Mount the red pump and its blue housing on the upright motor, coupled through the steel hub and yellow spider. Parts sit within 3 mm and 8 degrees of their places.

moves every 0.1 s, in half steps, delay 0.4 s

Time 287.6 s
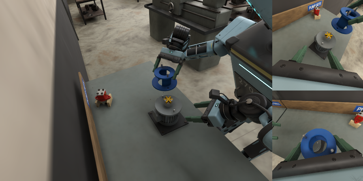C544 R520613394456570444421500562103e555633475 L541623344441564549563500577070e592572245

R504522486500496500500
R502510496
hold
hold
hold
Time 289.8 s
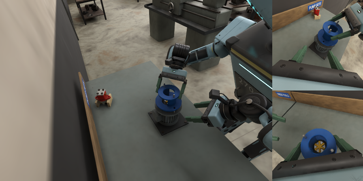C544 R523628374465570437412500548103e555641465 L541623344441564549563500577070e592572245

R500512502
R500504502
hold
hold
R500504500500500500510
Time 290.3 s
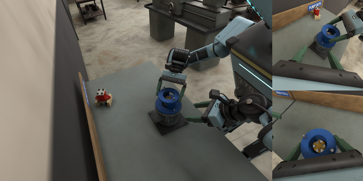C544 R523633374465570437412500548103e557644466 L541623344441564549563500577070e592572245

hold
hold
hold
hold
hold
R504494506 L500486498500496500500
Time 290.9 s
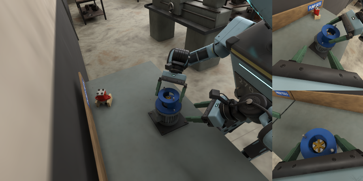C544 R523634374465569437412500548110e558644467 L541623344441564549563500577070e592572245

R508486516 L500470498500490500500
R515474528 L500450498498484500500
R517462535 L500438498498480500500
R511450540500502500500 L498444498500482500500
R497444538498508500500 L498460498500488500500
R465448535498516502500 L498480498500492500500
R435456534498524502500
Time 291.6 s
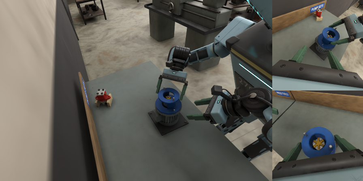C544 R525631377465569437412500548110e558643469 L541617344438564544558500582070e592568246

R411474533496528502500
R399488533496532502500
R393502533496532502500
R393510533496532504500
R395518535498534504500
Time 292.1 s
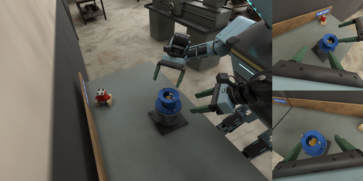C544 R519618387458568440418499558110e555635473 L540608343433564537549500587070e593561249

R395522535498534504500e491508480
R395526533498534504500
R397530533498534504500
R399532535498532504500
R399538535498532506500
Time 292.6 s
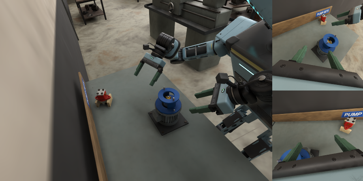C544 R491618396440565453439500579110e554633471 L540608344433564537549500587070e593561249

R401540533498534506500
R403544533498534504500
R405548533500534504500
R409552531500534506500e479490459
R417556529500532506500e477476469
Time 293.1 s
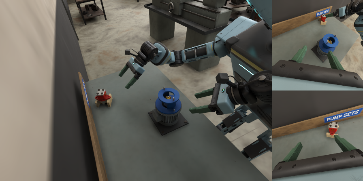C544 R463626405427562472465500594110e550635465 L540608344433564537549500587070e593561249

R425552526500528506500e475464475
R445542520500522504500e481468481
R466530513500516502500e488478484
R484516504500508502500e494488492
hold
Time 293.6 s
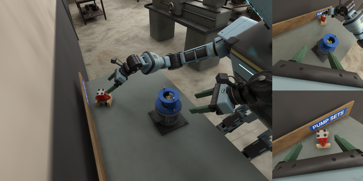C544 R438639414419559496495500600110e545632454 L540608343433564537549500587070e593561249

hold
hold
R494512500500500500480
R486522500e496494492
R478536499500498500500e492484488
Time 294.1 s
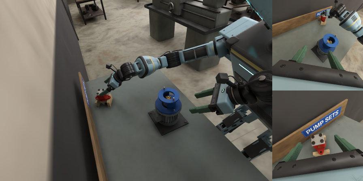C544 R430645417418557505507500600110e542626451 L540608343433564537549500587070e593561249

R470544499e487478478
R470548499e487482468
R476546499e489488466
R484532500e493492474
R492520500e497498482
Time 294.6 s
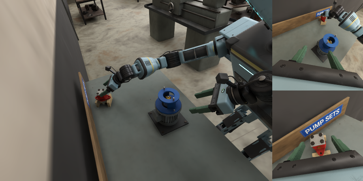C544 R427650417418557505506500600090e541625449 L540608343433564537549500587070e593561249

hold
hold
hold
hold
R500500500500500500460
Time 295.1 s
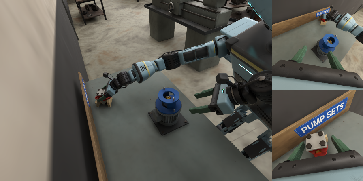C544 R421660417418557505505500600090e538622442 L540608343433564537549500587070e593561249

R500500500500500500460
R500500500500500500460
R500500500500500500460
R500500500500500500460
R500502502500500500490
R500496500498500500490
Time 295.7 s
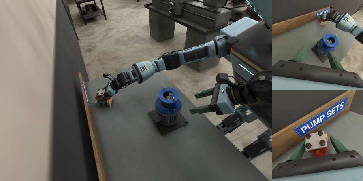C544 R421660417418557505505500600075e538622442 L540608344433564537549500587070e593561249

R498486500498500500490
R500470500
R500446500
R506430494500494502500
R514422490500486502500
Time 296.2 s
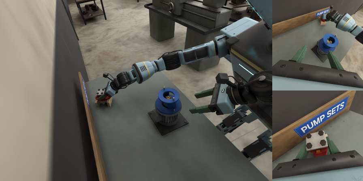C544 R421660417418557504505500600054e538622442 L540608343433564537549500587070e593561249

R524426487500478502500
R533428481500470502500
R543434477500466502500
R551436472500462504500
R555440470500460504500
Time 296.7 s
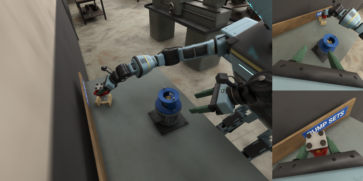C544 R423647416418558499499500600054e538618447 L540608343433564537549500587070e593561249

R559442470500462502500
R561444468498462502500
R563448468498460502500
R565450468500460502500
R567452468500462502500
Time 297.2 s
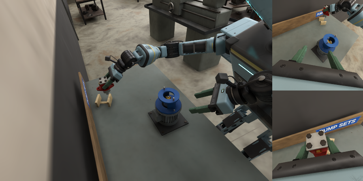C544 R436632409423558473467500594054e542615463 L540608344433564538549500587070e593561249

R569452468498462502500
R571456468498462502500
R571456470498460502500
R573458470498460502500
R573460470498462502500e506490514
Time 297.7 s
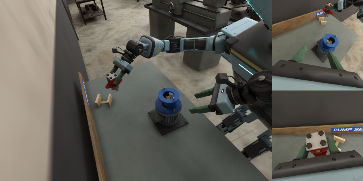C544 R451622402435558450439500579054e546613473 L540608344433564537549500587070e593561249

R575462470498462502500e504490510
R575464470498462502500e502494504
R575464470498462502500e500496500
R577468470498460502500e498496498
R577470472498460500500
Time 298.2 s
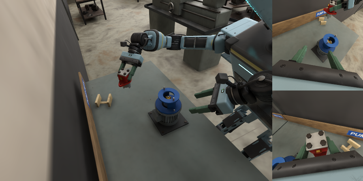C544 R472611393459558429413500550054e549611477 L540608344433564537549500587070e593561249

R577470472498462500500
R579472472498462502500
R581476472498460502500
R579480472498460500500
R579484472500462500500
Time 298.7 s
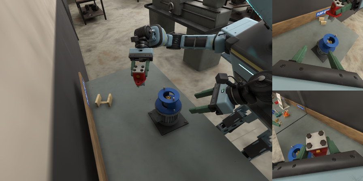C544 R492604386486558419401500517054e549609478 L540608344433564537549500587070e593561249

R579490474500462500500
R571498478498466500500
R561510480498470500500
R542516487498478500500
R524516493500488498500
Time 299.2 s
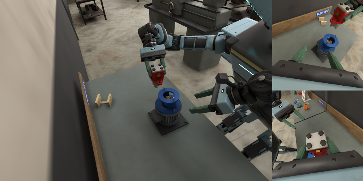C544 R511600379512558419401499485054e546610474 L540608344433564537549500587070e593561249

R508510498
hold
R500498500498500500500
hold
hold
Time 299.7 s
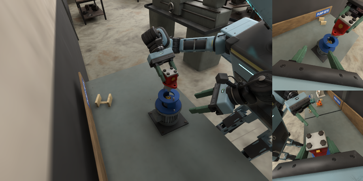C544 R525604375531558425408500462054e545613470 L540608343433564537549500587070e593561249

R502502502
R502510502
R500522500
R500532500
R500538500
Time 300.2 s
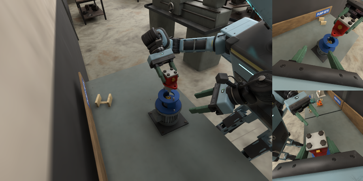C544 R525604374531557424408500462054e545614470 L540608344433564537549500587070e593561249

R500538502
R500532502
R500522502
R500508500
R502500500
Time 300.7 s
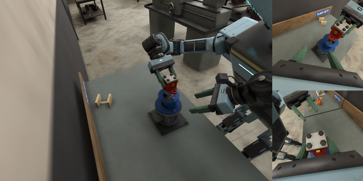C544 R525613374531557424408500462054e547618472 L540608344433564537549500587070e593561249

hold
hold
R500498502
R498502502
R498508502
